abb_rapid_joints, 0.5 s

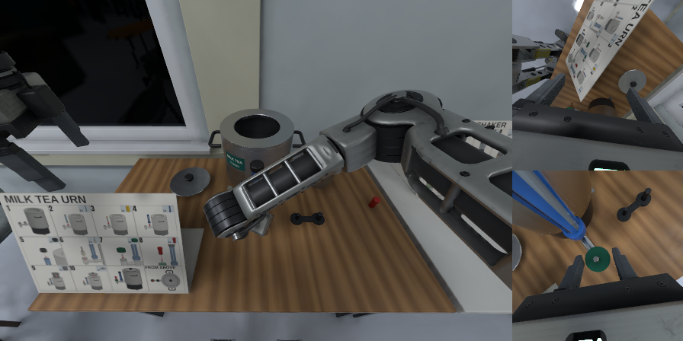R joints 89 0 -114 110 -120 92 142, 367 1 162, 48 -23 -85, -44 -90 0, 51. L joints 142 74 -121 117 -69 101 -29, 343 331 390, 0 0 -100, 94 35 0, 110. Torso joints 470. Base. Head 0 45. Camera 121 1 586, 71 1 -71, 1 -100 0
T_ROB_R: MoveAbsJ [89.4,-0.1,-114.4,109.6,-120.2,92.1,141.7], vmax, fine, tool0;
T_ROB_R: g_MoveTo 51.1;
T_ROB_L: MoveAbsJ [142.1,73.8,-121.4,116.7,-69.3,100.9,-28.6], vmax, fine, tool0;
T_ROB_L: g_MoveTo 110.0;
Set_torso [470.3];
Set_base [0.0,0.0,0.0];
Set_head [0.4,45.0];

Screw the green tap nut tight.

T_ROB_R: MoveAbsJ [101.5,16.3,-128.5,125.7,-142.1,53.1,98.2], vmax, fine, tool0;
T_ROB_L: MoveAbsJ [142.3,73.6,-121.2,116.5,-69.0,101.2,-28.6], vmax, fine, tool0;
Set_torso [467.8];
Set_head [0.3,44.9];
